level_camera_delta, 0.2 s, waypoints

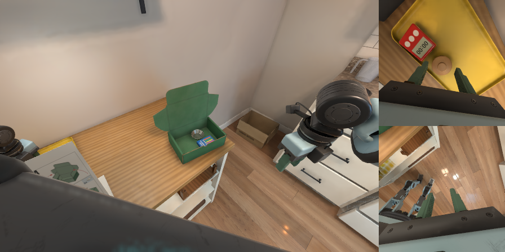R 279 368 226, 0 100 1, 94 0 34, 40. L -645 545 314, -15 99 2, 20 1 98, 65. Base. Head 15 44. Camera 593, 0 70 72, 100 0 0

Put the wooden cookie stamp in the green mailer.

R499500500500500500500 L500518499500500500500 B500500500
